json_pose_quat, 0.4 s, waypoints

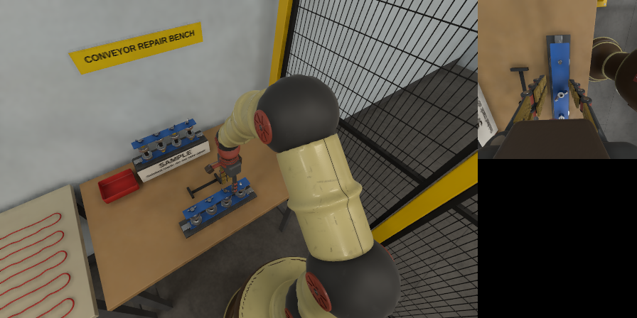R 519 55 152, 0 1 -100, -96 -27 0, 50. Base. Camera 46 166 938, 59 -19 -78, -30 -95 0
{"arm": {"position": [0.519, 0.055, 0.152], "rotation": [0.004, -0.796, 0.605, 0.005], "gripper": 0.050}, "base": [0.000, 0.000, 0.000]}

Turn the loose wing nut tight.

{"arm": {"position": [0.532, 0.108, 0.151], "rotation": [0.001, -0.797, 0.604, 0.004]}, "base": [0.001, 0.000, 0.000]}
